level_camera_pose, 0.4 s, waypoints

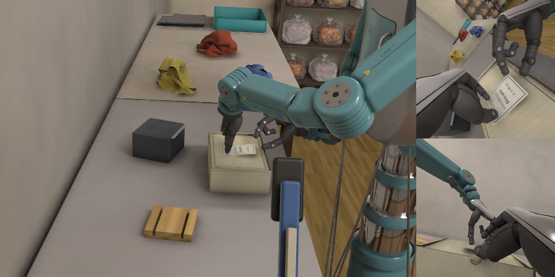R 166 547 1226, -74 46 -48, -61 -76 22, 10, tips 16 28 125, 15 64 126, 6 43 74. L 78 560 1220, -9 100 0, 2 0 -100, 15, tips 14 -25 125, 15 -65 126, 7 -44 74. Base. Camera 641, 2 41 91, 100 -5 0
R542637557426546452439424522010t500500500i500500500m500500500 L520640555491600500502500400015t500500500i500500500m500500500 B500500500

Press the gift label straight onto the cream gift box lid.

R544630573426547452438425522010t500501500i500499500 L520641554491600500503500400011t500496500i500501500
